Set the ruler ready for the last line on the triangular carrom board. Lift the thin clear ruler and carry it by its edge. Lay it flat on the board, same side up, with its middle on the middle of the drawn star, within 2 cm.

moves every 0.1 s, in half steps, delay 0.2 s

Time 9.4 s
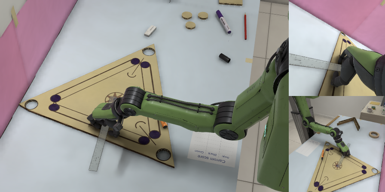C547 R474807491500600499415501552017t516524606i517570606m506544572r490540563e566754461

R500502500t501504500m500500497r500500497
Rt501504500i501497500m500500497r500501497
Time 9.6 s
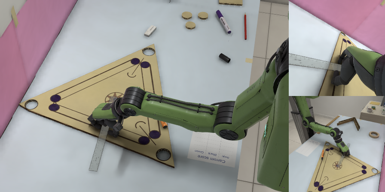C547 R474807491501600499415501552015t516526605i517568606m506544570r490540561e566754461

Rt500504499i500497500m500500497r500501497
Ri500496500m500500497
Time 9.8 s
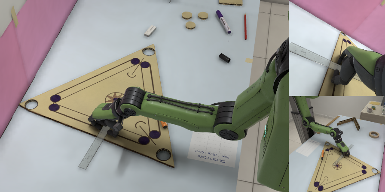C547 R474807491501600499415501552012t517528605i518566605m506544568r490540559e566754461

Rt501504499m500500497r500501498
R500496500
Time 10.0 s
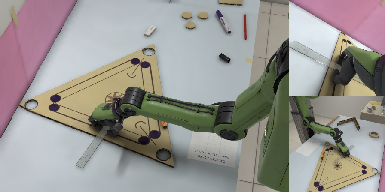C547 R474807491501600499415501552011t517529605i518566606m506544566r490541558e566754461

R502490500m500501498r500501499
R500482502r500502499
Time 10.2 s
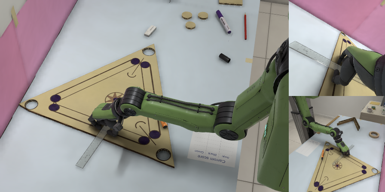C547 R474807491500600499414501552011t517529606i518566606m506544564r490542556e566754461

R501474502i501496499
R502468509502502500500t500504499
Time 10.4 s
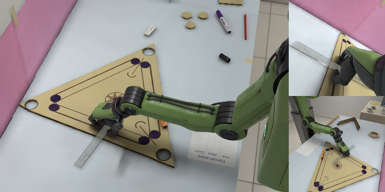C547 R474806491501600500415501552011t518529606i518566607m506544563r490542556e566754461

R503470513502504500500
R500480508
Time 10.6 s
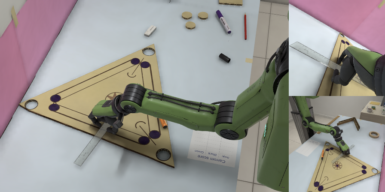C547 R474803492501600500415500552011t518529606i518566607m506545563r490544555e567754461

R500492502
hold
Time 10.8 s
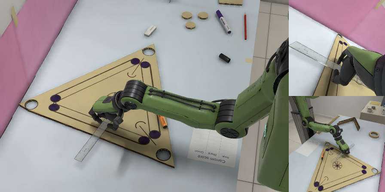C547 R475800493500600501416500554011t518529606i518566607m506545563r490544555e567754462

hold
R505496520500508500500
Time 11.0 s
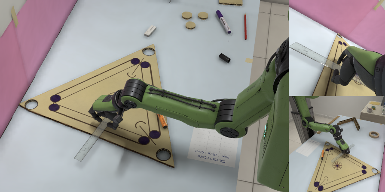C547 R475799493500600501416500554011t518529606i518566607m506545563r490544555e567754462

R508492541500516500500
R511492554500518500500
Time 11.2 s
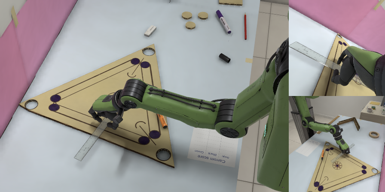C547 R475799494500600501416500554011t518529606i518566607m506545563r490544555e567754462

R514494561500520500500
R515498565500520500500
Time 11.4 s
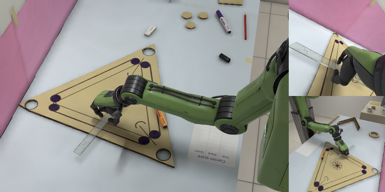C547 R476798499500600500420500560011t518529606i518566607m506545563r490544555e567753465

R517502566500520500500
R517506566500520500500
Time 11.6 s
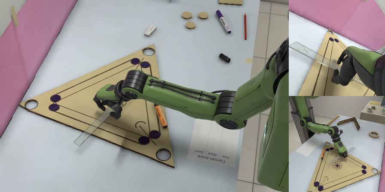C547 R478798507500600500426500567010t518529606i518565607m506545563r490544555e567751470

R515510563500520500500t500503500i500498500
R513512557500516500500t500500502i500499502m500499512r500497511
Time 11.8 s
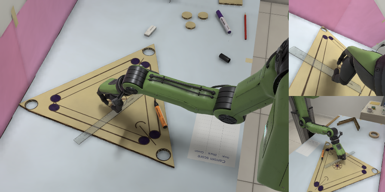C547 R479798512500600500430500571006t518532605i518562606m506545563r490544555e567750472

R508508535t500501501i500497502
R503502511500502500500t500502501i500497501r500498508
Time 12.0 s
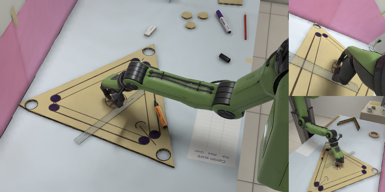C547 R480800519501600500435500576004t518534605i518561606m506545563r490543556e566748475

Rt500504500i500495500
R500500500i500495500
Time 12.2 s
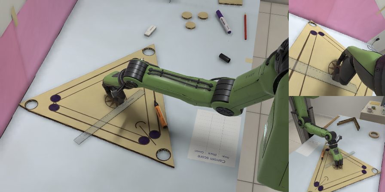C547 R481801522501600500436500577003t518534606i518560608m506543573r490540565e565747476

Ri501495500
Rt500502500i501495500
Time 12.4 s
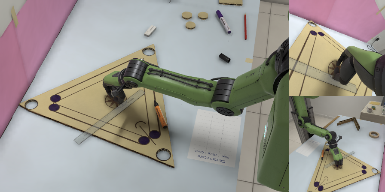C547 R481800522501600500437500577000t518536607i518557608m506544574r490540566e565747477

R500500498t500498500i500501500
R499500485500498500500t500489500i498514499
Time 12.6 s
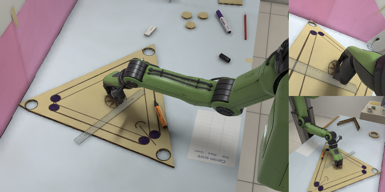C547 R481801522501600500437500577000t518537606i519554608m506544574r490540566e565747477

R497504470498494500500t499482501i497521500
R495508462498490500500
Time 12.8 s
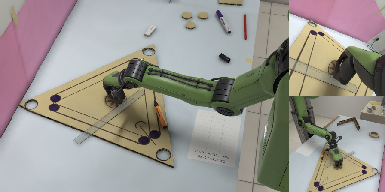C547 R481801521501600500436500577002t518534606i519558608m506544575r490540566e566748476

R493508461498490500500i499508500
R494506468500492502500t499497499
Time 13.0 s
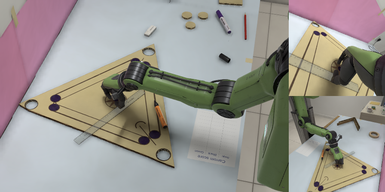C547 R480801518501600499434501575018t517524607i517570608m506544575r490540566e566748475

R495508472500492502500
R496508474500492500500
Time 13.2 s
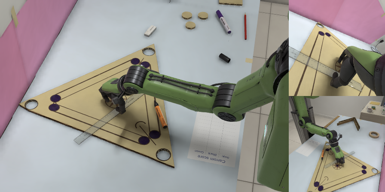C547 R480802514501600499432501573024t517520607i516574608m506544575r490540566e566749473

R496508476500492500500
R496508483500492500500
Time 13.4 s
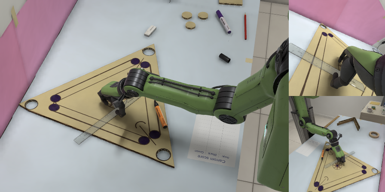C547 R479803511500600499429501571025t516519606i517574608m506544575r490540566e567750472

R497508487502492500500
R498508493
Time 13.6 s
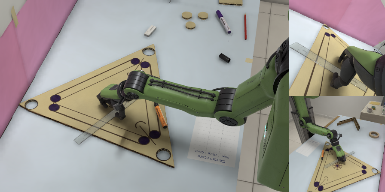C547 R479804509500600499427501569025t516519606i517574608m506544575r490540566e567751471

R499512496500498500500
R500512500
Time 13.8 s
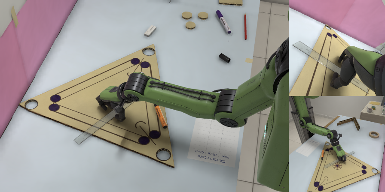C547 R479805508500600500425500567025t516519606i517574608m506544575r490540566e567751469

R500508500
R500504500
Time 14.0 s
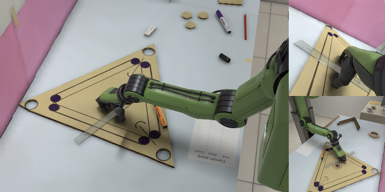C547 R479806508500600500425501566025t516519606i517574608m506544575r490540566e567751469

hold
hold
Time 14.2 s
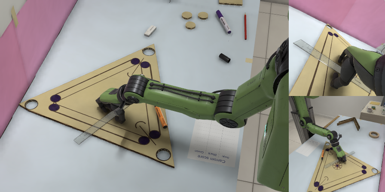C547 R478806508500600500425500566025t516519606i517574607m506544575r490540566e567751469

Rt501502500
Rt500502500i500498500m500500499r500500499
Rt500505499i500495499m500500497r500500497
Rt500505499i501494499
R500502500t501505499i501495499m500500497r500500497
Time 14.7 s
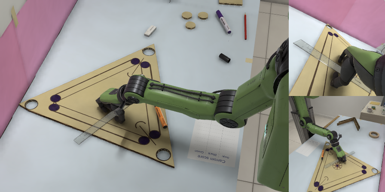C547 R479807508500600500425500566021t516521606i517572607m506544573r490540565e567751469

Rt501505499i501495499m500500497r500500497
Rm500500497
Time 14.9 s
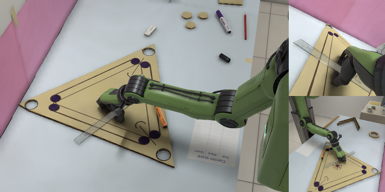C547 R479807508500600499425500566016t517525605i517568606m506544571r490540563e567751469

Rt500504500i500497500m500500497r500500497
Rt500504500i500497500m500500497
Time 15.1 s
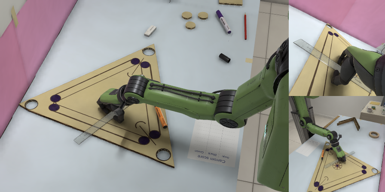C547 R479807508500600499425501566013t517527605i518566606m506544570r490540561e567751469

Ri500496499m500500497r500501497
Rt501505499i501495499m500500497
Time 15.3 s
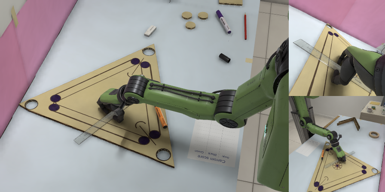C547 R479807508500600499425500566012t517528605i518566606m506544568r490540559e567751469

Ri501494498m500500497r500501498
Rr500501499
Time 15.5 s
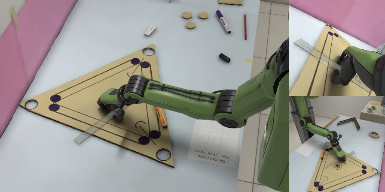C547 R479807508500600500425500566011t517528606i518566606m506544566r490541558e567751469

Rt501506498i501494498m500501498r500501499
Rr500501499
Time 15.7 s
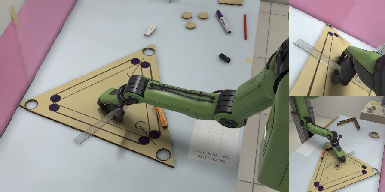C547 R479807508500600500425500566011t517528606i518565607m506544563r490542556e567751469

R500496500
R500488500t500505498
R500480500i501495499
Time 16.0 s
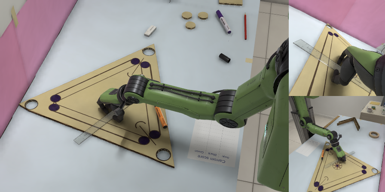C547 R479807508500600500425501566011t517528606i518565607m506545563r490543556e567751469

R501476502502502500500
R502470509
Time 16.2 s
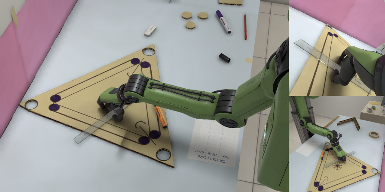C547 R478805508500600500425500567012t518528607i518565607m506545563r490543556e567751469

R502468511502504499500t500504498i500495498
R500480508
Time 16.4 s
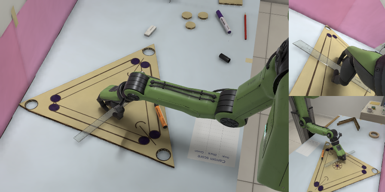C547 R479802508500600500426500567011t517529606i518565608m506545563r490543556e568751470

hold
R500498500
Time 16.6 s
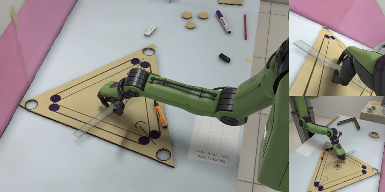C547 R479799509501600501427500568011t517529606i518565608m506545563r490543556e568751471

hold
R501498504500502500500
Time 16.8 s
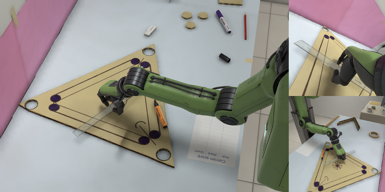C547 R479799510501600501427500568011t517528606i517565608m506545563r490543556e568751471

R505496530500510500500
R509492556500520500500
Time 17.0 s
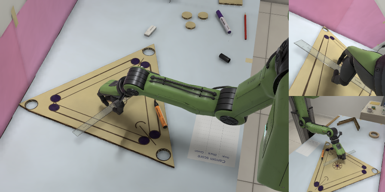C547 R479799510501600501427500568011t517528606i517565608m506545563r490543556e568751471

R512506569500522502500
R512524567500520502500
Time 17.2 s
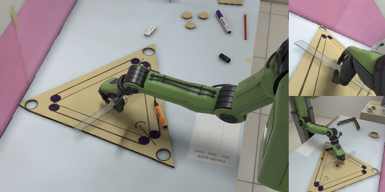C547 R479798514501600501430500572011t517528606i517565608m506545563r490543556e567750472

R507530545500512500500
R503528521
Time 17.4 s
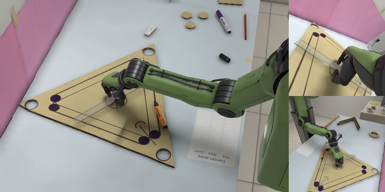C547 R481800521500600500436500577011t517528606i517565608m506545563r490543556e566748476

R502522507500500500500
R504516501
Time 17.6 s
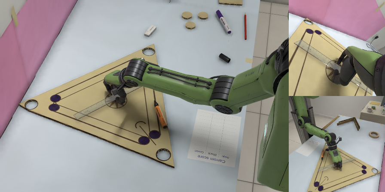C547 R481803525500600500439500579011t517528606i517565608m506545563r490543556e565746478

R502510500
R500508500
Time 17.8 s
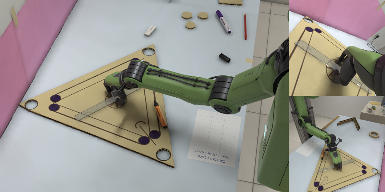C547 R481805525500600500439501579011t517528606i517565608m506545563r490543556e564746478

hold
hold
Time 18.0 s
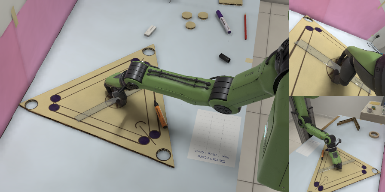C547 R481806526500600499439501579011t517528606i517565608m506545563r490543556e564746477

hold
Rt500502499i501497499
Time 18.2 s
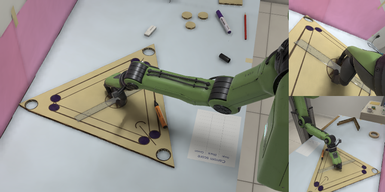C547 R481806526500600499439501579011t517528606i517565608m506545563r490543556e564746477

Rt500499500i500499500
Rt500498500i500502500
Rt499497500i499503500
Rt499496500i499505500
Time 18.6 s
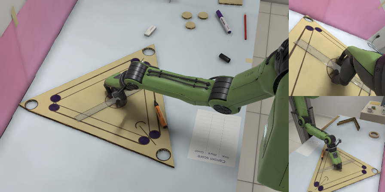C547 R481806526500600499439501579012t517528606i518565608m506545563r490543556e564746477

Rt499492501i499509500m500499503r500499502
Rt500494500i499509500m500499507r500499505
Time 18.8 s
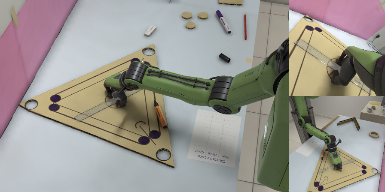C547 R481806526500600499439501579015t517526606i517567608m506545563r490543556e564746477

Ri499507500m500498507r500499505
Ri500504500m500500506r500499506
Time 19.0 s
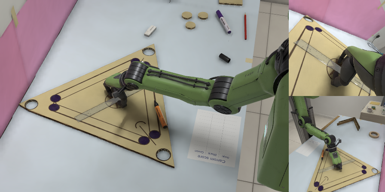C547 R481806525500600499439501579022t516521607i517572608m506544564r490542557e564746477

Ri500502500m500500505r500499505
R500496500r500499504
